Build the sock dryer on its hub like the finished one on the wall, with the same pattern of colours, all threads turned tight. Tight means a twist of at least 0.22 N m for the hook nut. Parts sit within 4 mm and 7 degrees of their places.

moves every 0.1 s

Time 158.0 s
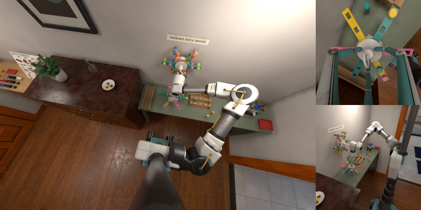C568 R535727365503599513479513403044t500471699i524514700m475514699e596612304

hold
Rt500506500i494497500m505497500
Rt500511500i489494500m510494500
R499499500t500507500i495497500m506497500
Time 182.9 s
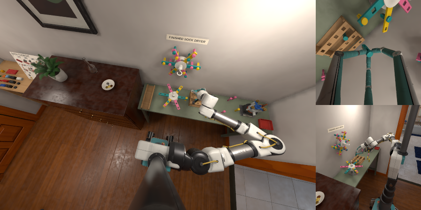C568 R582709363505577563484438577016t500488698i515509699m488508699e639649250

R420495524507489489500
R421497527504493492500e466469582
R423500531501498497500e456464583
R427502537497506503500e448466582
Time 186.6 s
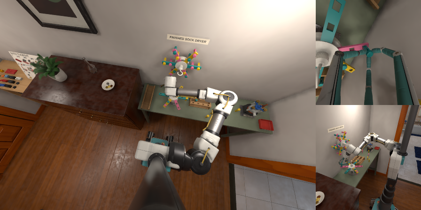C568 R526722394509586550517449584016t500488698i515509699m489508699e598645313

R499517499e499508501
R499514499
hold
R499504499
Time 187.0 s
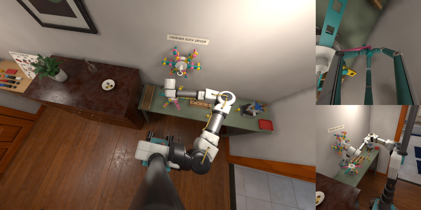C568 R526728394510586550517449584017t500488699i515509699m488508699e598648314

hold
hold
hold
Rt501506499i485494495m513495496
Rt500501500i500500501m500500501
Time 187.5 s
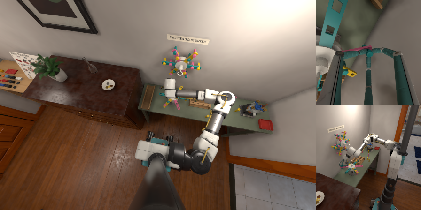C568 R526728394510586550517449584018t500488699i516510699m488508699e597648313

Rt500499500i501500500m499501500
Rt500498499i501500499m499501499
Rt500497500i501500499m499501499
Rt500497500i501501500m498501500
Rt500497500i503501500m498501500
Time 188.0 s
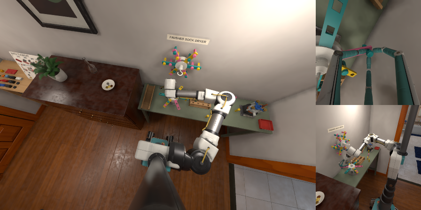C568 R526728393510586550517449584024t500484699i518511699m485510699e597648313

Ri502501500m498501500
Rt500496500i501500500m498501500
Ri499499500m498500500
Rt500496501i498499500
hold
Rt500497501
Rt500497501
Rt500496501
hold
R499498499
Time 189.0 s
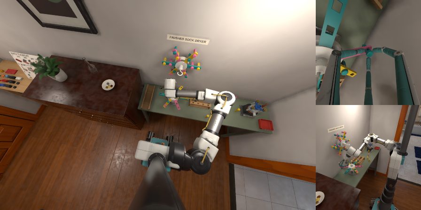C568 R526728394510586550517449584028t500481699i518511699m482511699e598648314

R499492499t500495501
R498486499
R493484499t500497501
R488488498t500502500
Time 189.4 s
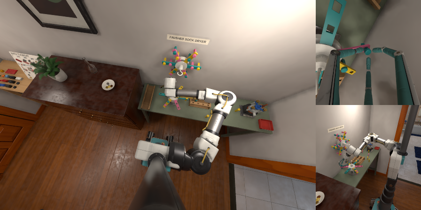C568 R525724393510586550517449584032t500476700i518511699m482511699e597647313

R484495497
R484499497m499500500
R488502498
R493504498
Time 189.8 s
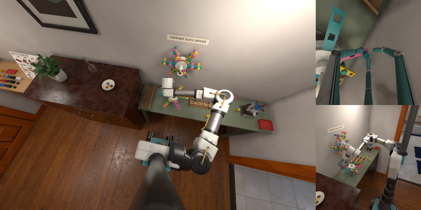C568 R521724393510586550517449584030t500478700i518511699m481511699e594646315

R497506499
R499507499
R499508499
R499509499
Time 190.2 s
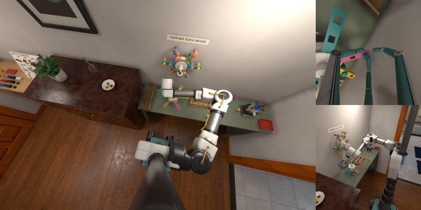C568 R521726393510586550517449584031t500478700i518511699m481512699e594648316

R499509499m500498501e500503500
R499508500
R499508500m501497501
R498507500m501497500
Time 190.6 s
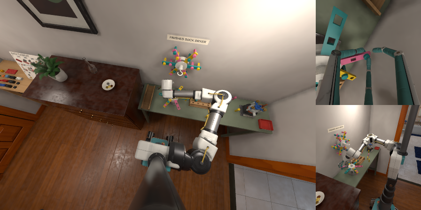C568 R521729393510586551517449584031t500478700i518511699m482512700e594649316

R499506499m500497500
R499506499m499495500
hold
Rm498493500
Rm498492501
hold
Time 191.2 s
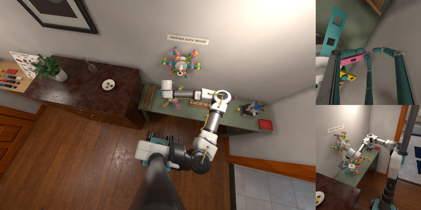C568 R521730394510585551516448584031t500478700i518511699m482514699e593650317

R499503499t500498500i503501501m495492501
R499496499
R501488497i502501500m494491500
R509475491500500502500
R518464482501499505500e533482478
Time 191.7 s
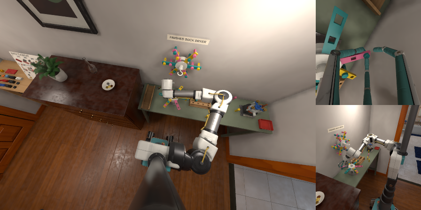C568 R521728393510586550517449584035t500476700i521512700m477507700e595648315

R531454472502501509500m501504500
R540452463502503512500m503506500
R549453459501502512500
R555460457499499509500e563489433
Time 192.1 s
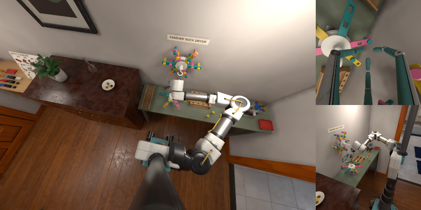C568 R533711382500585553524449582035t500476700i521512699m479511700e613642300

R561472458497492502500m500501500e557489428
R565484459495485497500
R568495461494479492500
R570501463493476490500
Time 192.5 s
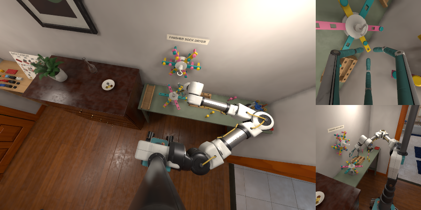C568 R554705368493587549512452587035t500476700i521512699m479512700e630640276

R570504463494474489500
R570504463494473489500e523507430
R570505463494473490500
R571506464494475490500
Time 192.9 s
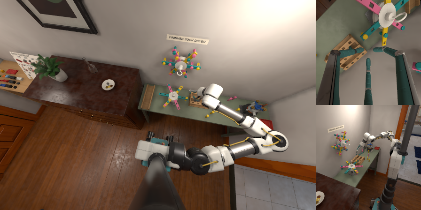C568 R577707355490591540480459589035t500476700i521512699m479512700e638643253

R571509465496478492500
R571512467497482494500
R571516468499489496500
R571520469
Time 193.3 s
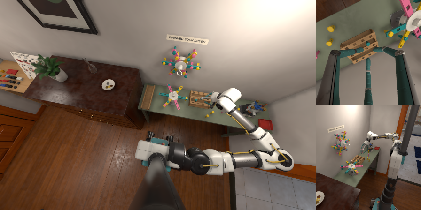C568 R601711344488593534458464583035t500476700i521512699m479512700e641649233

R571525472502501499500
R570529473503506501500
R570531475504510502500e492514453
R569532475505512503500e491513459
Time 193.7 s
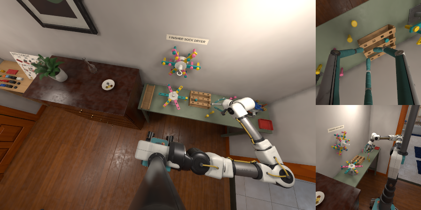C568 R625721335489592538462461584035t500476700i521512699m479512700e639653216

R569533475505513503500e491513466
R568532476505513504500e492510471
R565531477505512504500
R558529480504511504500
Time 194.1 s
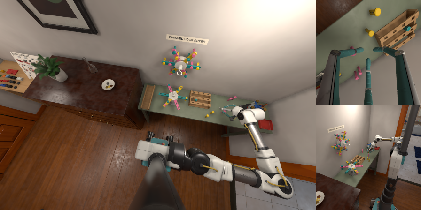C568 R648732327490589544477455586035t500476700i521512699m479512700e636657205

R542527488503508502500
R526523495502506501500
R511515500
hold
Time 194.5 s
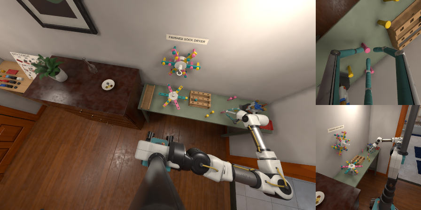C568 R660740325491588548485452586035t500476700i521512699m479512700e636657205

hold
hold
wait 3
R498498500
hold
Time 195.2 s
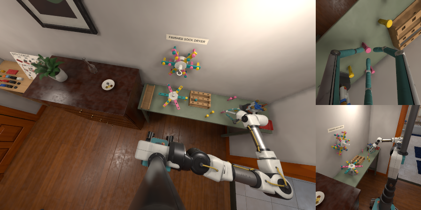C568 R660741325492588548485452586035t500476700i521512699m479512700e636657205

hold
hold
R498500500
R498506503
R497513507
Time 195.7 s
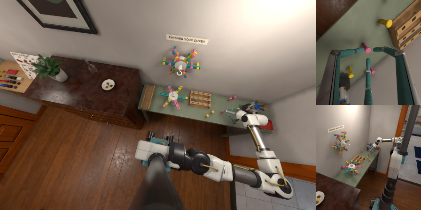C568 R660741325492588548485452586035t500476700i521512699m479512700e636657205

R497517509
R497516509t500503500i498499500m503499500
R498512506t500506500i496497500m505497500
R498508504
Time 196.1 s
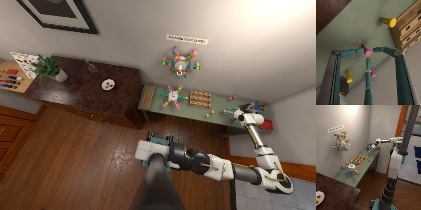C568 R660747328492588547485452586030t500479700i519511699m482511700e637656209

R498504503t500506500i496498500m504497500
Rt500506500i496498500m505497500
Rt500506500i496498500
Rt500502499i499499499m502499499
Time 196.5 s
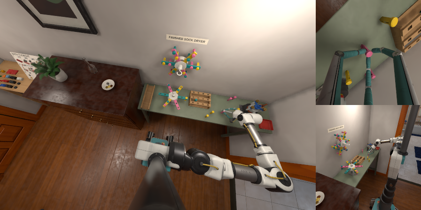C568 R660748329492588548485452586020t500485700i516509700m485508700e637656211

Rt500508497i490494496m510494496
Rt500514494i481489492m519488491
Rt500519493i475486490m525486489
hold
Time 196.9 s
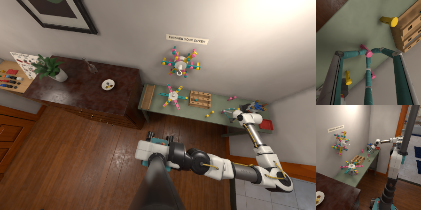C568 R660749329492588548485452586016t500488698i514508699m487508699e637656211

Rt500517494
Rt500516494i477486490
R494492501500499500500
R488482505500498500500
R476470512500496500500
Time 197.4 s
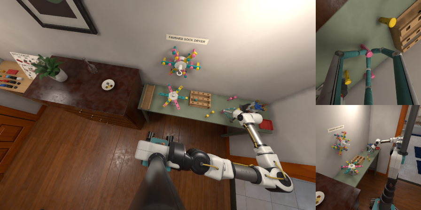C568 R658747330491587548484452586016t500489698i514509699m487508699e637656211

R463463520500493500500
R451458527500491501500
R444457531500490501500
R440459533500490501500
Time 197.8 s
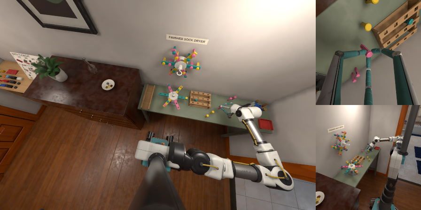C568 R644734338487587547477451584016t500489698i514509699m487508699e638655214

R438462534500489501500
R436467535500490501500
R434472537500490501500
R433478537501490501500
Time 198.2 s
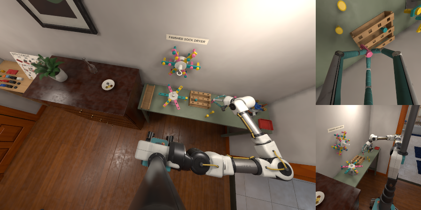C568 R624723350481587545468452581016t500489698i514509699m487508699e640652226

R431483538501490501500
R431487538501491501500
R430489538501492501500
R430490538502492501500i476487489m525487489
